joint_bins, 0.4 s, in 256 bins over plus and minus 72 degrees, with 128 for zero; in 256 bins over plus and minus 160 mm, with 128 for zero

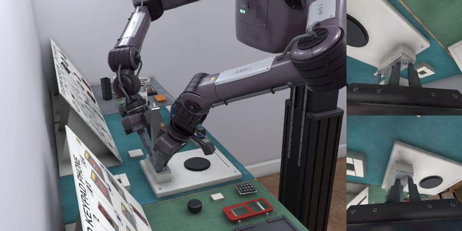R joints 76 22 -108 79 -49 17 33, 448 10 72, -22 45 -87, -90 -43 0, 16. L joints 62 52 -97 108 -34 -21 76, 452 93 73, 30 -40 -87, 80 60 0, 16. Torso joints 821. Base. Camera 686 957 595, -28 -88 -39, -95 32 -4

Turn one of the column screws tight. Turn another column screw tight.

143 84 89 87 117 178 63 0 111 112 145 131 107 70 206 0 127 128 128 128
